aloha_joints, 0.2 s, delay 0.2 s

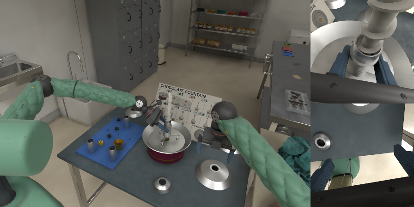R joints 104 80 -82 126 -76 105 -132, 553 -440 273, 0 0 -100, 0 -100 0, 110. L joints 100 26 -105 99 127 -27 144, 771 -183 171, 3 -82 -57, -100 -4 0, 42. Torso joints 480. Base. Camera -77 -417 885, 79 29 -54, 36 -93 3
[1.752, 0.448, -1.829, 1.733, 2.218, -0.479, 2.511, 0.38, 1.809, 1.394, -1.439, 2.195, -1.323, 1.839, -2.305, 1.00, 0.480, 0.000, 0.000, 0.000]

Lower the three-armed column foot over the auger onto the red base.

[1.754, 0.446, -1.839, 1.732, 2.228, -0.470, 2.499, 0.29, 1.810, 1.394, -1.438, 2.194, -1.322, 1.840, -2.304, 1.00, 0.479, 0.000, 0.000, 0.000]
